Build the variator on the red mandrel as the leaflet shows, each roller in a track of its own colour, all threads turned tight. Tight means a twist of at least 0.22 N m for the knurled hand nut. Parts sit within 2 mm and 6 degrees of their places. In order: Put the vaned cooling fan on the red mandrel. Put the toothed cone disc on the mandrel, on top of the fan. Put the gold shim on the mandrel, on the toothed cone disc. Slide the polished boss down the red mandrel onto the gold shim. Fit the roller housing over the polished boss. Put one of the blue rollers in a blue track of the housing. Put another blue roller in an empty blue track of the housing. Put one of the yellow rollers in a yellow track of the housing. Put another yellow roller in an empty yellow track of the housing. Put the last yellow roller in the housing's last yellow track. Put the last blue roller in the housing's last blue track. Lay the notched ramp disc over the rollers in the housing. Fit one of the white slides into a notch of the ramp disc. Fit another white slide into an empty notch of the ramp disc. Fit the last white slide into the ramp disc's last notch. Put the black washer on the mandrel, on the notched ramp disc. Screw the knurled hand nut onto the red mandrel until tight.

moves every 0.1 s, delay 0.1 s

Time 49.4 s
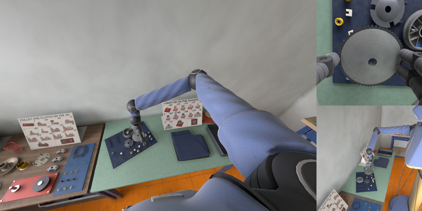C544 R458703370494600507439491579099t500438677i515560678m485560679e560576386

R556491500500498500500e559490493
R556491501499498500500e559490490
R557492500499497499500e559490488
R557492501e558490485
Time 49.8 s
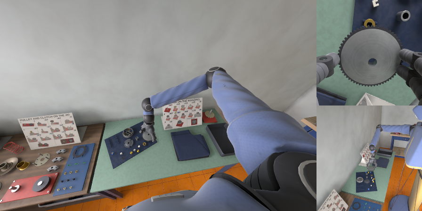C544 R481700370494600507436490576099t500438677i515560678m485560679e583571384

R556492502500498499500e559490482
R555492504500497500500e558490478
R556492505e558489475
R555493507499498499500e556489474
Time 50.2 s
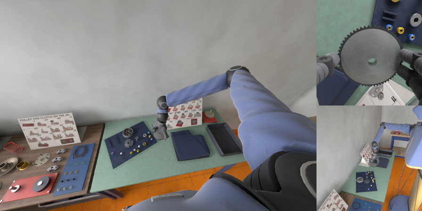C544 R505698372494600507433491574099t500438677i515560678m485560679e608567376

R555494508500498499500e554491471
R554494510500497500500e553490468
R555495511e551490466
R554495512500498499500e547493466
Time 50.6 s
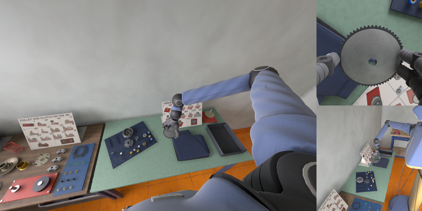C544 R528696376493600506430491571099t500438677i515560678m485560679e630562365

R555496512500498499500e543494465
R555495514500498499500e542493464
R554496514500498500500e539492464
R553496515500498500500e534492466
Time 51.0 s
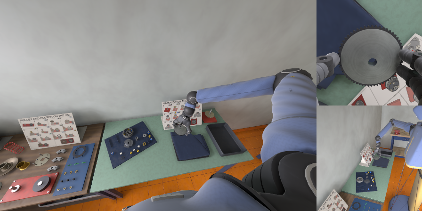C544 R550695382494600506428491569099t500438677i515560678m485560679e648559350

R554496515500498500500
R553495514501498499500
R554496514501498499500
R554495515500497499500
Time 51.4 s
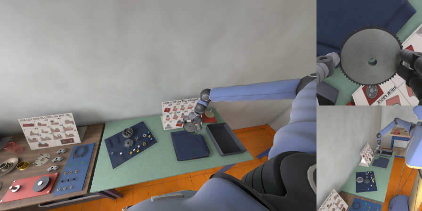C544 R573694389493600505426491567099t500438677i515560678m485560679e661557336

R554496514e519495474
R555496514500498500500e517495475
R554495515501498500500e515496477
R554495515501498499500
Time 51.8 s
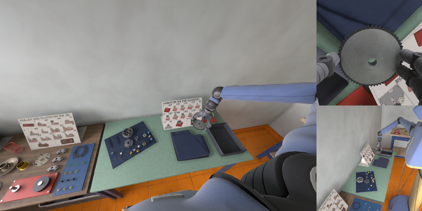C544 R595694396493600505424491564099t500438677i515560678m485560679e670555325

R554495516501498499500
R552496518500497499500
R551496521
R548496524500498499500
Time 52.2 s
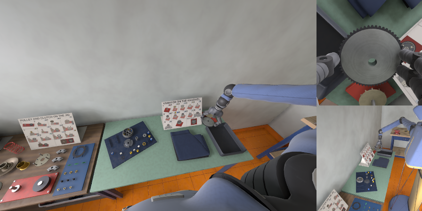C544 R618693404493600505421491561099t500438677i515560678m485560679e674554317

R548496528501498500500
R547496531501497500500e493499513
R545496533e488498521
R541496536501498499500
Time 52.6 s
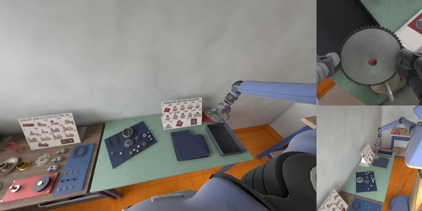C544 R638692415492600505419491558099t500438677i515560678m485560679e673554318

R539497535501498499500
R537497536501497499500
R533496534
R525496527500499498500
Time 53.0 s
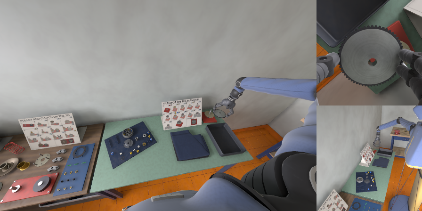C544 R655693431491600505417490555099t500438677i515560678m485560679e667556328

R516496518501499498500e481503526
R507496509501499499500e487501517
Re493502510
hold
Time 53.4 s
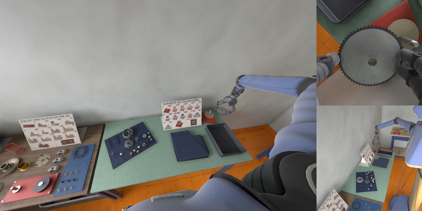C544 R663694440492600505416491554099t500438677i515560678m485560679e661557336

R500495499
R498497499
R489498502
R479498505
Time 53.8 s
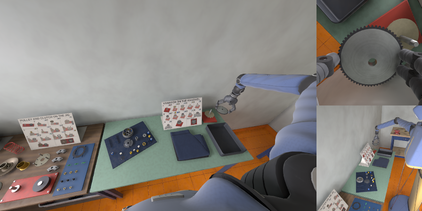C544 R663692440492600505416491554099t500438677i515560678m485560679e661555336

R472498507
R468498507
R467498508
R468499508
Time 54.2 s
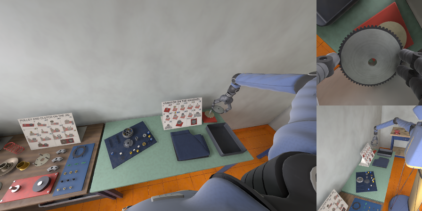C544 R653692443492600505416491554099t500438677i515560678m485560679e658556339

R472500506
R477502505
R487504502
R496505500
